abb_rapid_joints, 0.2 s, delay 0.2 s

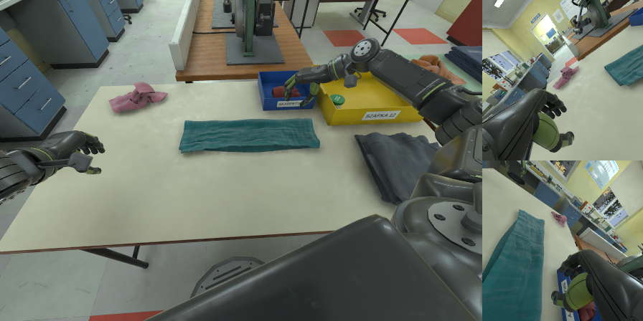R joints 67 71 -66 74 123 -58 -58, 536 -413 106, 15 16 -98, 66 71 22, 38, tips 15 21 124, 21 74 125, 4 75 125, -13 73 122, -28 74 110. L joints 82 65 -86 127 39 -60 65, 494 209 124, 25 -5 -97, -95 17 -26, 40, tips 15 -19 124, 21 -74 126, 4 -74 125, -13 -75 122, -27 -76 109. Torso joints 336. Base. Head -22 54. Camera 90 -28 515, 54 -22 -81, -37 -93 0
T_ROB_R: MoveAbsJ [67.0,71.4,-65.7,73.9,122.7,-58.0,-58.1], vmax, fine, tool0;
T_ROB_R: g_MoveTo 38.4;
T_ROB_R: Set_thumb [15.2,20.9,124.2];
T_ROB_R: Set_index [21.0,74.0,125.4];
T_ROB_R: Set_middle [3.7,74.6,125.4];
T_ROB_R: Set_ring [-12.6,72.6,121.8];
T_ROB_R: Set_little [-27.6,74.1,109.5];
T_ROB_L: MoveAbsJ [81.5,65.5,-86.3,127.0,39.4,-59.6,64.8], vmax, fine, tool0;
T_ROB_L: g_MoveTo 40.3;
T_ROB_L: Set_thumb [14.8,-19.0,124.4];
T_ROB_L: Set_index [21.3,-74.5,125.7];
T_ROB_L: Set_middle [3.8,-74.3,125.2];
T_ROB_L: Set_ring [-12.8,-74.7,121.9];
T_ROB_L: Set_little [-27.3,-76.3,108.8];
Set_torso [336.3];
Set_base [0.0,0.0,0.0];
Set_head [-21.9,54.0];

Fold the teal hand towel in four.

T_ROB_R: MoveAbsJ [60.6,79.0,-63.8,78.2,130.2,-59.9,-67.6], vmax, fine, tool0;
T_ROB_R: g_MoveTo 28.1;
T_ROB_R: Set_thumb [15.2,25.8,123.6];
T_ROB_R: Set_index [21.0,70.2,124.9];
T_ROB_R: Set_middle [3.7,71.2,124.8];
T_ROB_R: Set_ring [-12.6,71.9,121.8];
T_ROB_R: Set_little [-27.6,73.4,109.5];
T_ROB_L: MoveAbsJ [81.5,65.4,-86.3,126.9,39.4,-59.5,64.7], vmax, fine, tool0;
T_ROB_L: g_MoveTo 40.6;
T_ROB_L: Set_thumb [14.9,-18.9,124.4];
T_ROB_L: Set_index [21.2,-74.5,125.9];
T_ROB_L: Set_middle [3.9,-74.7,125.2];
T_ROB_L: Set_ring [-12.7,-74.6,121.8];
T_ROB_L: Set_little [-27.3,-76.5,108.8];
Set_head [-21.8,54.0];
